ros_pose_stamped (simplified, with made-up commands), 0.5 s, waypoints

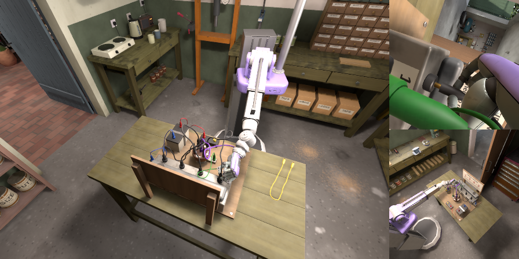R 834 -251 992, 28 -86 -42, 94 33 -3, 0, tips 18 34 104, 19 59 104, 7 32 70, -8 28 65, -17 31 57. Base. Camera 1270 -298 1762, -69 -9 -72, -11 99 -2
pose: {position: {x: 0.8342, y: -0.2512, z: 0.9916}, orientation: {x: 0.482, y: 0.692, z: -0.323, w: 0.430}}
gripper: {position: 0.0000}
thumb: {thumb_x: 0.0182, thumb_y: 0.0343, thumb_z: 0.1044}
index: {index_x: 0.0189, index_y: 0.0592, index_z: 0.1044}
middle: {middle_x: 0.0069, middle_y: 0.0323, middle_z: 0.0696}
ring: {ring_x: -0.0080, ring_y: 0.0284, ring_z: 0.0649}
little: {little_x: -0.0166, little_y: 0.0309, little_z: 0.0568}
base: {forward: 0.0000, left: 0.0000, turn_left: 0.000}

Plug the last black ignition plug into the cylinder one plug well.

pose: {position: {x: 0.8341, y: -0.2513, z: 0.9838}, orientation: {x: 0.482, y: 0.692, z: -0.323, w: 0.429}}
thumb: {thumb_x: 0.0192, thumb_y: 0.0513, thumb_z: 0.0944}
index: {index_x: 0.0230, index_y: 0.0422, index_z: 0.0924}
middle: {middle_x: 0.0069, middle_y: 0.0324, middle_z: 0.0696}
ring: {ring_x: -0.0078, ring_y: 0.0289, ring_z: 0.0639}
little: {little_x: -0.0164, little_y: 0.0309, little_z: 0.0583}
base: {forward: 0.0000, left: -0.0001, turn_left: 0.000}
